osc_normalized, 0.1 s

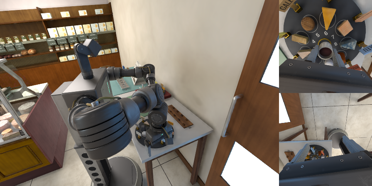R 410 -361 1141, 0 0 -100, -88 -47 0, 110. L 439 -12 925, 0 0 -100, -3 -100 0, 44. Base. Camera 338 -749 1667, 2 87 -50, 99 -7 -9

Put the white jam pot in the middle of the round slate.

[0.000, 0.000, 0.000, 0.000, 0.000, 0.000, -1.00, -0.001, 0.000, -0.022, 0.000, 0.000, 0.000, 0.30, 0.000, 0.000, 0.000]
